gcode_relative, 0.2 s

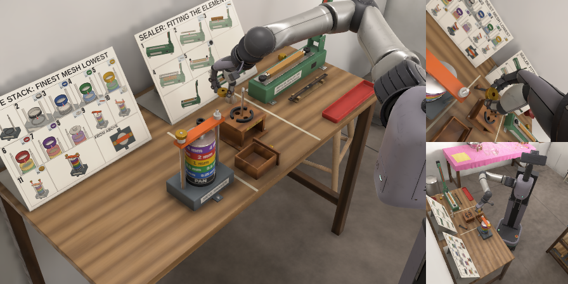R 466 -324 266, 0 0 -100, 79 -61 0, 23, tips 13 21 104, 20 56 105, 5 56 105, -8 36 47. Base. Camera 395 790 1054, 6 -75 -65, -100 -9 1

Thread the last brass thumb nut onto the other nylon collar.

G91 G1 X4.2 Y17.1 Z-4.4 A0.1 B0.1 C6.7 S8.5
M100 (thumb) -0.2 2.8 -1.0
M100 (index) -0.9 -1.4 -1.0
